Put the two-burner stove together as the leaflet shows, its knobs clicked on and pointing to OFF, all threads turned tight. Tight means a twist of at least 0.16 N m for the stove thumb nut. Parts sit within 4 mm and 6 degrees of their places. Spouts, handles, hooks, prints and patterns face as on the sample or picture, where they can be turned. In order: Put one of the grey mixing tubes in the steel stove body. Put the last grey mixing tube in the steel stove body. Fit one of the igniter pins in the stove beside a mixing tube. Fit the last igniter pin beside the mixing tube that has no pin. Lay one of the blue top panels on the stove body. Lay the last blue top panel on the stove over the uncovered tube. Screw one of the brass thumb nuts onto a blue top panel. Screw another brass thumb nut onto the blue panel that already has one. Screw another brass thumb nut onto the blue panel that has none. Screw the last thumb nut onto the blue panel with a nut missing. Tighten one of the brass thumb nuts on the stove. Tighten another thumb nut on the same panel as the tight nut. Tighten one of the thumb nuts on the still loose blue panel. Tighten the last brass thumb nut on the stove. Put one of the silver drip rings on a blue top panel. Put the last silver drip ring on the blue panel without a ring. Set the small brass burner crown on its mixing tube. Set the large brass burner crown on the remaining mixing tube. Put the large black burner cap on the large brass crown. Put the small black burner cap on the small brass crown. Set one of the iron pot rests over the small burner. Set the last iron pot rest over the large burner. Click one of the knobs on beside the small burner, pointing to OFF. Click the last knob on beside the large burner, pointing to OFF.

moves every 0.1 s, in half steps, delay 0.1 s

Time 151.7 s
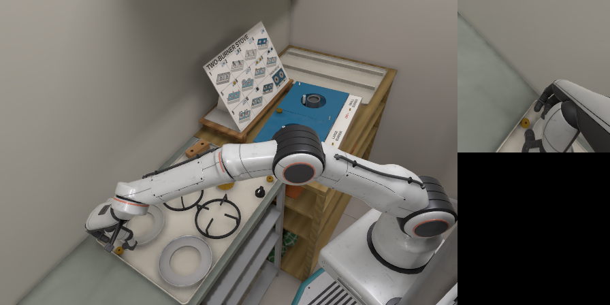C544 R395720383500600500406500535027t523531658i524597657m509562606r486557594l470555585e525620373

R502506500502512502500t499499503i500498499
R502506500500512502500t500500503i501496499m500500497r500500498l501501498
R504508500500510500500t501500499i500499500m500501500r500499500l501500500
R502506500500508500500m500500501r500500501
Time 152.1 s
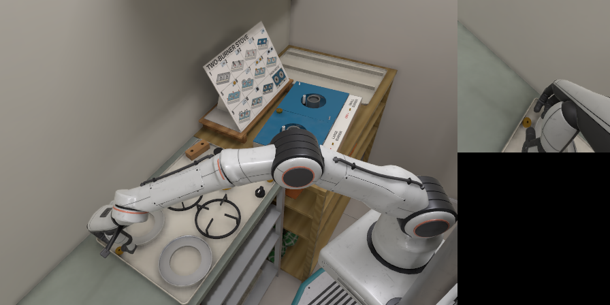C544 R395722382500600500409499542024t522533658i524595656m509562605r486557593l470555584e525621371

R502504500500506500500r500500501l500500501
R502502500500504500500t500502499
R502500500500504500500t500505499i500497499m500500498r500500498l500500499
R504500500502506500500t500503500i500500501m500501500r500500501l501500500
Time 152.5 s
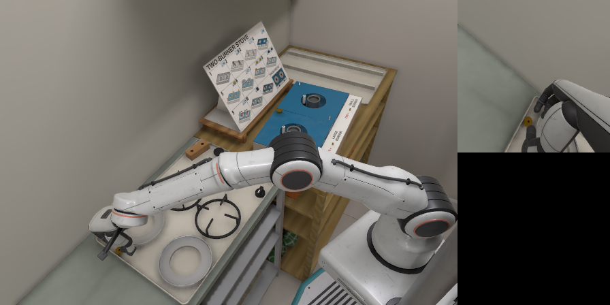C544 R395724383500600500412500547021t524536655i524594656m509561606r486557594l470555584e524622371

R504500498t500502500i500498500r500500499
Ri500501500m500500501r500500501l500500501
R502498500500500500500
Ri500501500
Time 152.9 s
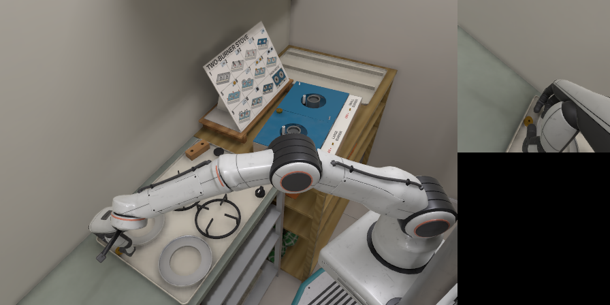C544 R395724382500600501413500549017t524539654i524593656m509562605r486557593l470555584e523623370

hold
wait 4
R502508500
R502518500
R502524500
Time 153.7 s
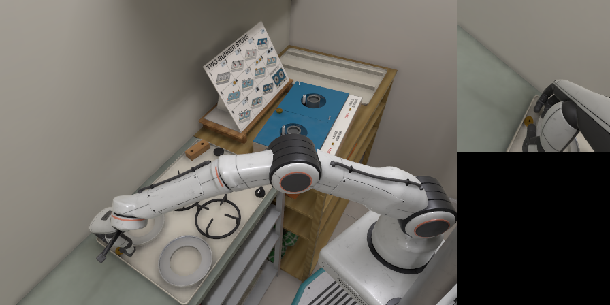C544 R395726383500600501413500549018t524539654i524594656m509562605r486557594l470555585e523623370

R502522500
R504518500
R504514500
hold
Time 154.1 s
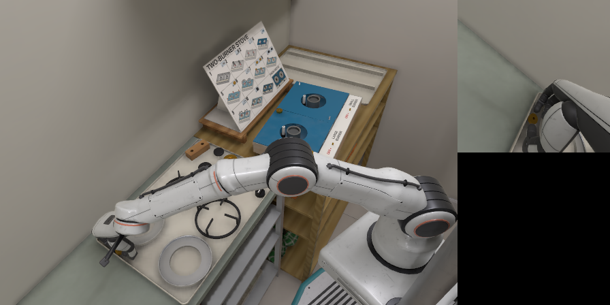C544 R395731383500600501413500549018t524539654i524594656m509562605r486557594l470555585e522626370

R502502500
hold
hold
Rt500503500i500498500
Rt501505500i501492500
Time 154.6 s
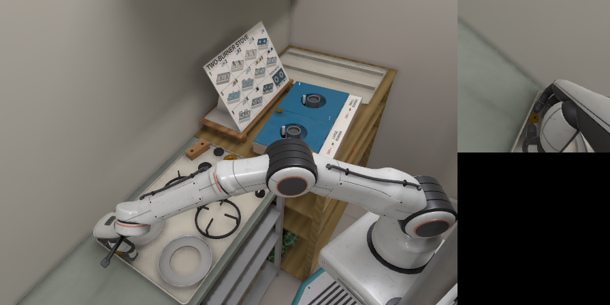C544 R395732383500600501413500549017t524539654i524594656m509562605r486557594l470555585e522626370

Ri500494500
Ri500495500
Rt500498500i500499500
Rt500500499i501498499m500500498r500500498l501500498
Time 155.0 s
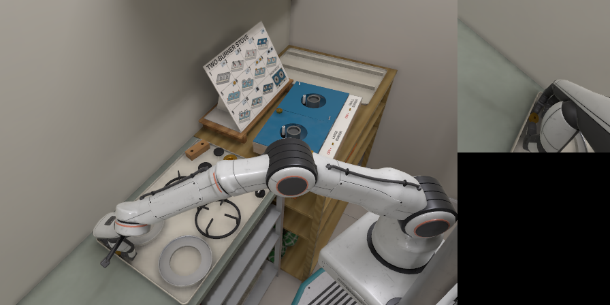C544 R395732383500600501413500549010t525544654i525588657m509562605r486557594l470555585e522626370

Rt500501499i501497499m500500495r500500496l501501496
Rt500503499i500495498r500500496
Rt500503500i500496499m500500495r500500496l501501496
Rt500504499m500500496r500500496l501501497
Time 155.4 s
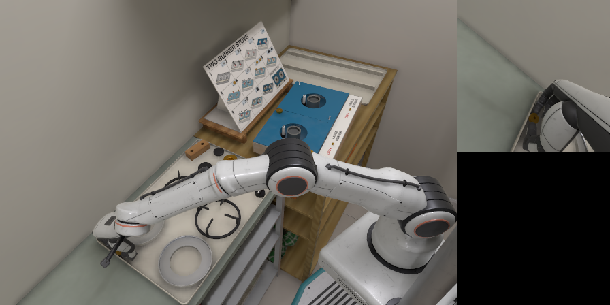C544 R395732383500600501413500549010t525543654i525587656m509562601r486557590l470556581e522626370

Rm500500496r500500496l500501497
Rm500500496r500501496l500501497
Rm500500496r500501496l500501497
hold
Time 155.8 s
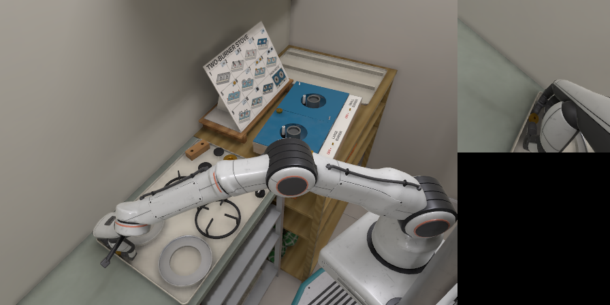C544 R395732383500600501413500549010t525544654i525587656m509562595r486558585l470558577e522626370

Rm500501498r499501498l500501498
R502494500
R502486500m500501499r500502498
R506476498500502500500
R520470493500510500500
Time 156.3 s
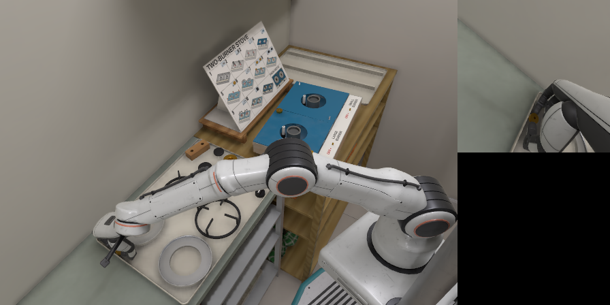C544 R394731383500600501413500549010t525544654i525587656m509563592r486559582l469559574e522626370

R535472486500520500500
R553484478500532500500
R566498473500540500500
R570504471502544498500
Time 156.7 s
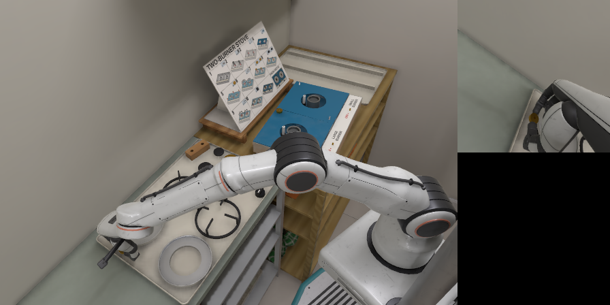C544 R401726380500600500421500562010t525544654i525587656m509563592r486560581l469559574e526619367

R568506471502542498500
R557510476502536498500
R545510483500528498500
R525516490500514496500
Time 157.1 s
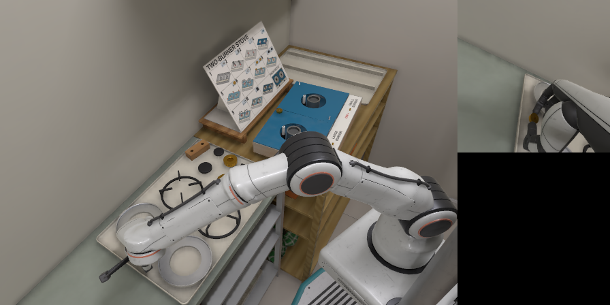C544 R415728374499600500443499582010t525544654i525587656m509563592r486560581l469559574e530614361

R510518497
R502512502
R502502502
hold
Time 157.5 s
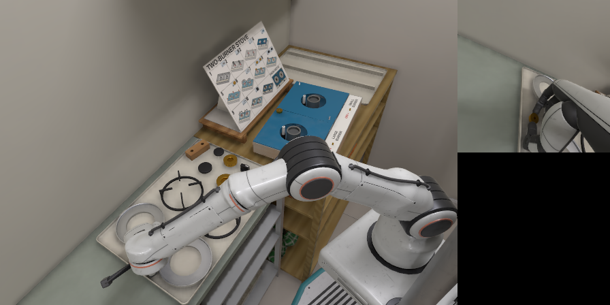C544 R418731373500600500449500586010t525544654i525587656m509563592r486560581l469559574e529616360

hold
Rt500502500
Rt500501500i500499500
Rt500499500i500501500
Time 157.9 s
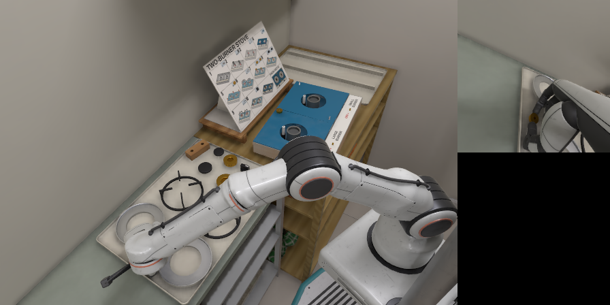C544 R418731373501600500449500586010t524543654i525587656m509563592r486560581l469559574e529616360

hold
Rt500498500i500502500
Rt500497500i500503500
Rt500495500i499506500m500500502r500499502l500499502
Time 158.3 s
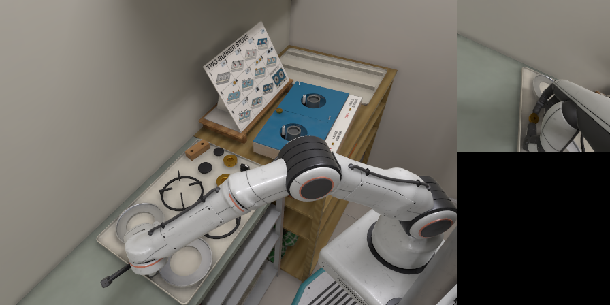C544 R418731373501600500449500586013t524542654i525588657m509563592r486560581l469559574e529616360

Rt500498500m500499507l500498505
Rm500499510r500496505l500499505
Rm500500508r500498508l500501504
Rm500500506l501500502
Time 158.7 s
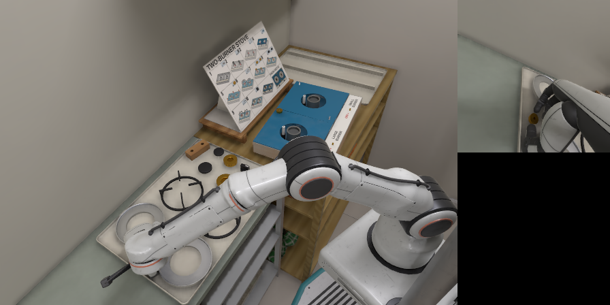C544 R418731373501600500449500586018t524539654i524594657m509562599r486558585l469557578e529616360

Rr500501505l500500502
R502496500m500500502r500500503l500500502
R502486500m500500501l500500502
R502474500r500500502
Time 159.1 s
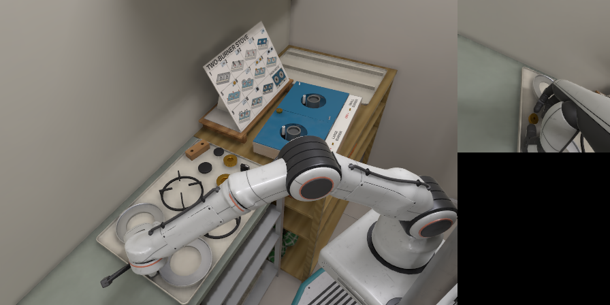C544 R418731373501600500448500586018t524539654i524594657m509562604r486557593l469558582e529616360

R504460500l501499501
R504454500
R502458500l501499501
R502470500
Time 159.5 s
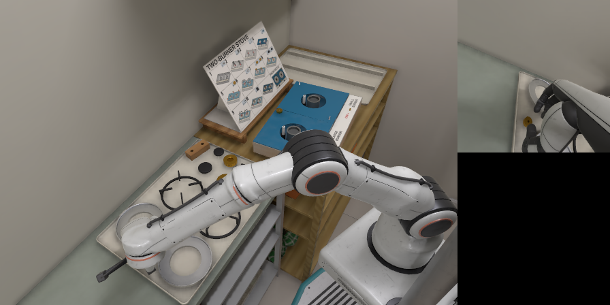C544 R418722373500600500448500586018t524539654i524594657m509562605r486557594l470557583e531612360

R502486500l500499501
Rl500499501
hold
hold
hold
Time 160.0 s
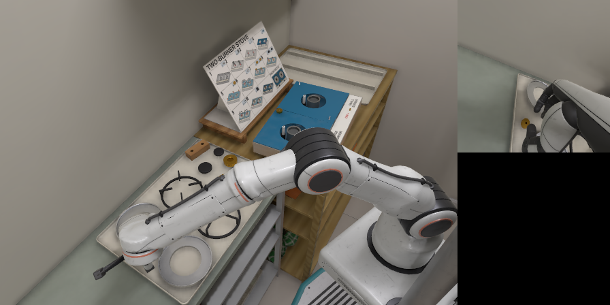C544 R418720373501600500449500586018t524539654i524594657m509562605r486557594l470555585e532611360

Rt500496505i500506507m499500506
Rt500482517i499521518m498502527
Rt501465522i501539520m498531559
Rt500456514i505542510m499577562
Rt498465503i509528501m501573539
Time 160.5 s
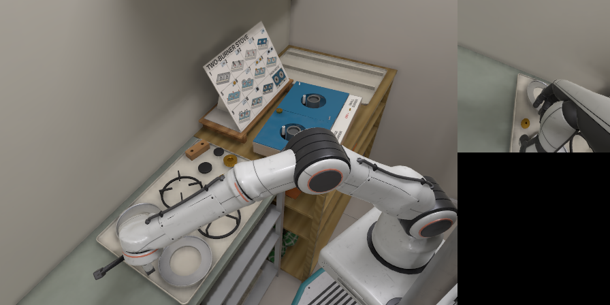C544 R418720373501600500449500586071t525511676i524629678m507577655r486557594l470555585e532611360

Rt497481498i508508500m502548510
Ri505504499m502521500
Ri502502500m501511500
hold
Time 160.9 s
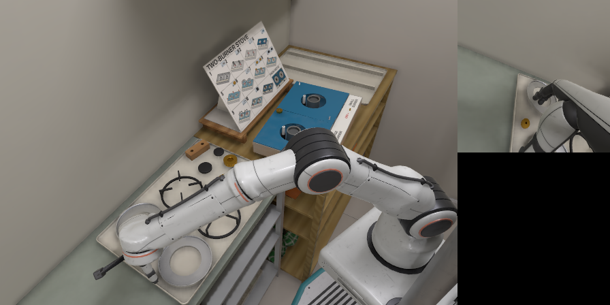C544 R418720373501600500449500586137t522485675i533647677m509646678r486557594l470555585e532611360

Rt499506501i500496501m500498500
R502496500t500512501i500488501m500491500
R502494500t500516501i500486501m500488500
R502492500500498500500t500513500i500489500m500488500
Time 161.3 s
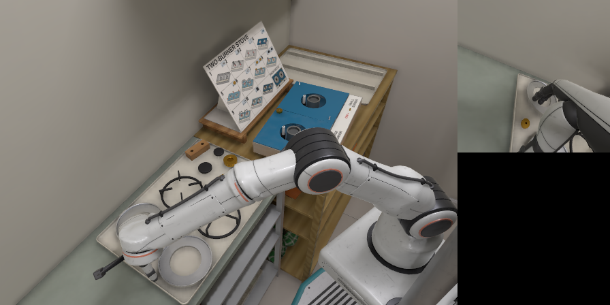C544 R418720373501600500449500586131t521491676i533642678m509645678r486557594l470555585e532611360

R504492500500496500500t499512500i500489500m500488500
R504492500t499513500i500489500m500488500
R502492500500498502500t500514500i500489500m500488500
R502492500500496502500t500512500i500489500m500488500
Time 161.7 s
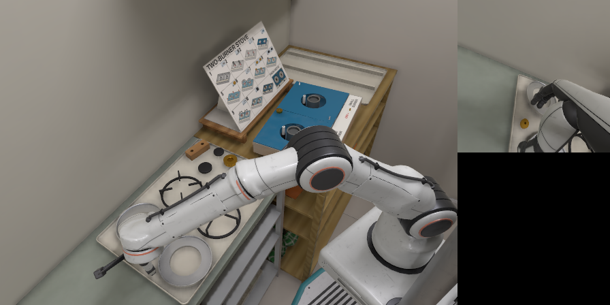C544 R418718373501600500447500585093t521511677i533624678m509626678r486557594l470555585e533610360

R502490500500496500500t500510500i500489500m500488500
R502494500500496500500t500509500i500489500m500488500
R500500498t500509500i500488500m500488500
R502504498500496500500t500509500i500487500m500488500
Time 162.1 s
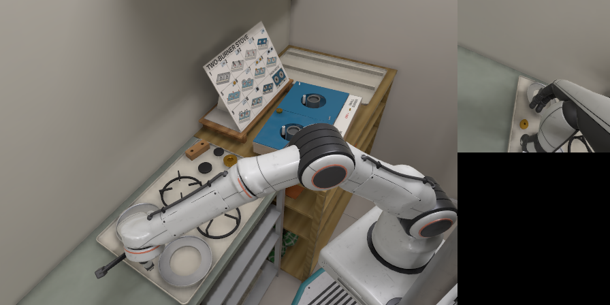C544 R418717373500600501444500583068t521523677i533611678m509612678r486557594l470555585e534609361

R502504498t500509500i500487500m500488500
R502502500500498500500t500509500i500487500m500488500
R502502500t500510500i500494500m500490500
R502502500500498502500t500509500i500495500m500495500
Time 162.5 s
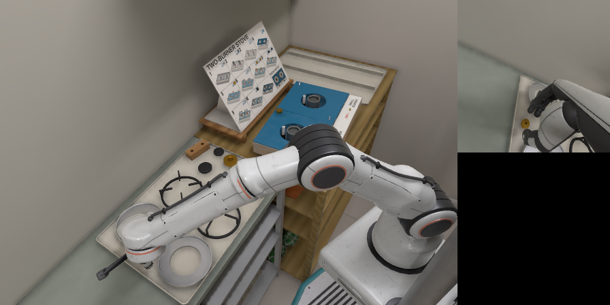C544 R418719372500600501443500582040t521534677i533595679m509597678r486557594l470555585e534609361

Rt500504500m500497500
R502498498500498500500t500500499
Rt500501500
R502498500
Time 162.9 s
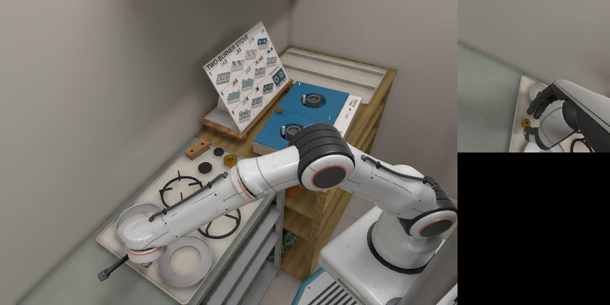C544 R417719372500600501441500581028t521541676i533590678m509590678r486557594l470555585e534609361

hold
hold
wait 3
R502508500
R504516500
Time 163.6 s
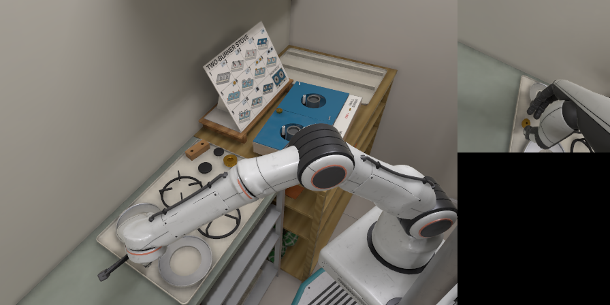C544 R417719372500600501441500581026t521543677i533590678m509590678r486557594l470555585e534609361

R504520500
R502518500
R502518500
R502514500
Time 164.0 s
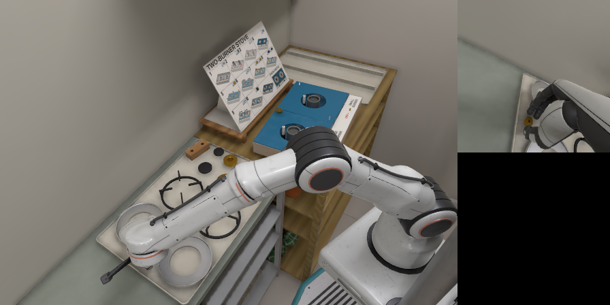C544 R418724372500600501441500581026t521543677i533590678m509590678r486557594l470555585e532611360

hold
R502500500
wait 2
Rt500503500i500496500m500497500
Rt500505500i500494500m500495500
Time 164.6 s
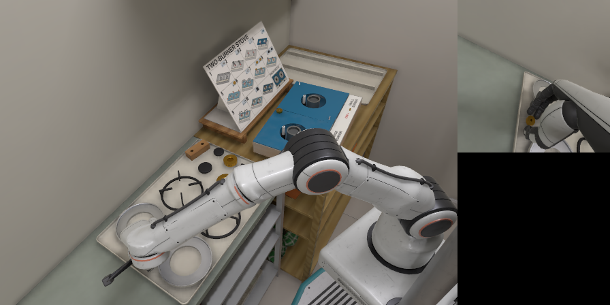C544 R418726372500600501441500581026t521543677i533590679m509590678r486557594l470555585e532612360

Rt500505500i500493500m500495500
Rt500501500i500498499m500495500
Rm500495500
Rt500503499i500496499m500499499
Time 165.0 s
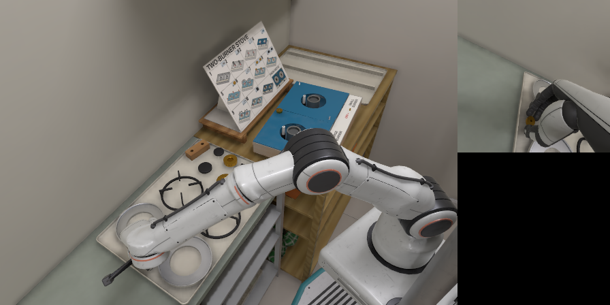C544 R418726372500600501441500581019t521545677i534585679m509584678r486557594l470555585e532612360

Rt501508498i499493499m500498498r499501498l500500499
Rt501513497i499492499m500497498r500500496l501500496
R502500500t501514497i499493498m500496498r500500496l501501496
Rt501514496i499492497m500495498r500500496l501501496
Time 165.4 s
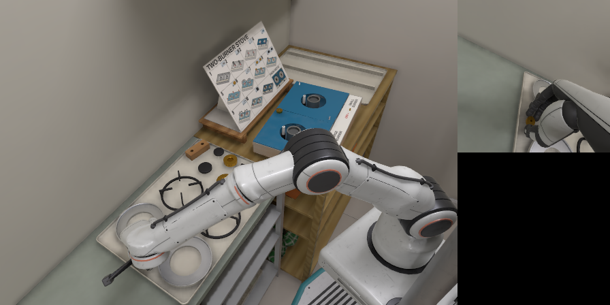C544 R418726372500600501441500581017t521546677i534584679m509584678r486557591l470556582e532612360

Ri498492497r500500496l501501496
Rr500500496
Rr500501496l500501497
Rt502513496r500501496l500501497
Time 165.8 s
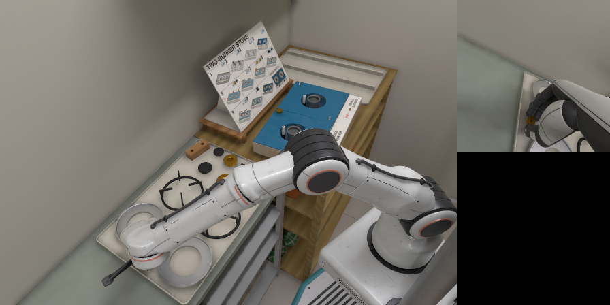C544 R418726372500600501441500581016t521547677i534584679m509584677r486557587l470557578e532612360

hold
R504498500r499501496l500501497
R504484502
R506466504
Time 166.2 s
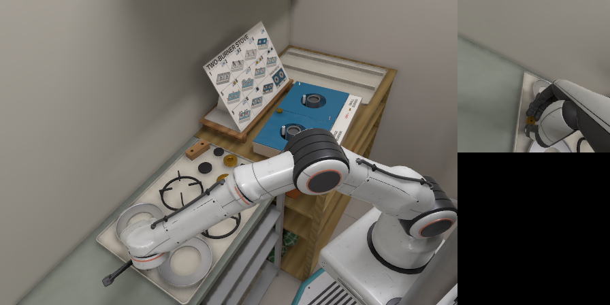C544 R418726372500600501441500581016t521547676i534584679m509584677r486558582l470558574e532612360

R523448520r500502499l500501499
R549446539
R574456559500498500500
R589468572500496500500r499502499
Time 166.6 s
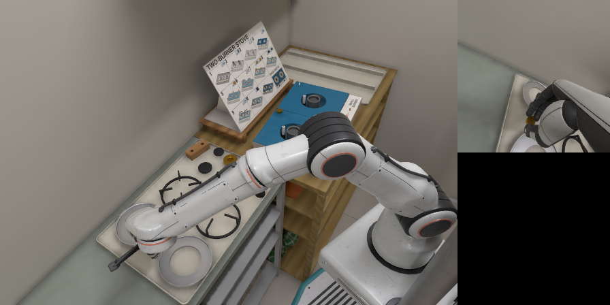C544 R423717376500600501441499581016t521547676i534584679m509584677r486560580l469559573e538604363

R596478580500496500500
R598484580500496498500
R600486579500496498500
R600488579
